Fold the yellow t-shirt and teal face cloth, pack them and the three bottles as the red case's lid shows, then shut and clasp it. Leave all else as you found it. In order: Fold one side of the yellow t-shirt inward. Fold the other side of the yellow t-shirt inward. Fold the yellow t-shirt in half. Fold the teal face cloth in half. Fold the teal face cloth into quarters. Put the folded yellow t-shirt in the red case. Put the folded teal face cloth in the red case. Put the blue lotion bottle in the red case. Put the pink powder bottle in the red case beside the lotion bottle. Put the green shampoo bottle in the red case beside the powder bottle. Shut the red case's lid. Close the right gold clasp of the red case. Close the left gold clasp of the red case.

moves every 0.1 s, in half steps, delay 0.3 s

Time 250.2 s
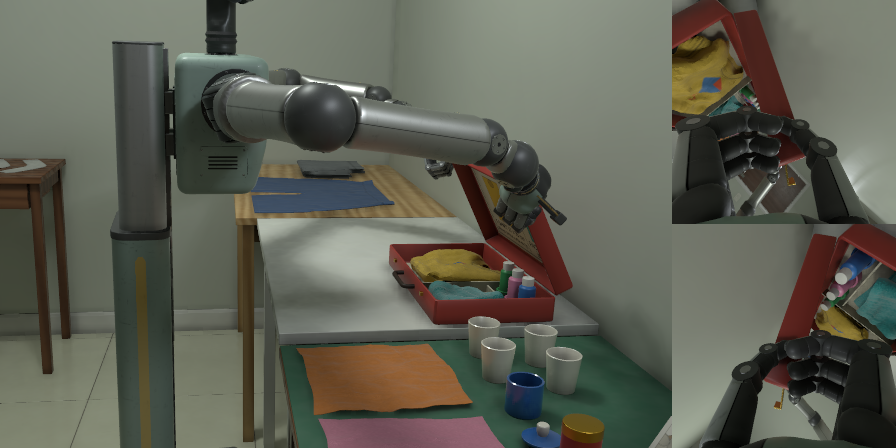C513 R593570596539545581433574491000t500501645i523511608m500511608r477511608e492523511 L577570707559545433567426509000t500500644i523489608m500488608r477489608e464528787

R469512510500500504500 L472512494500500504500
R473510510500500504500 L476510495500502504500t500503502
R479506511 L482508495
R487502511500498502500 L490504495
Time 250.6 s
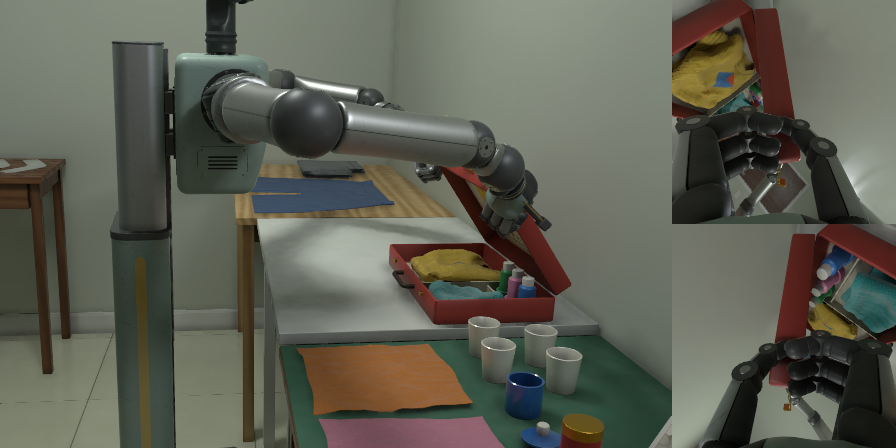C513 R587573595537547580431572490000t500500645i523511608m500511608r477511608e487525509 L571573707558546433569429510000t500500645i523489608m500488608r477489608e460529788

L494502496
R495498514
hold
hold
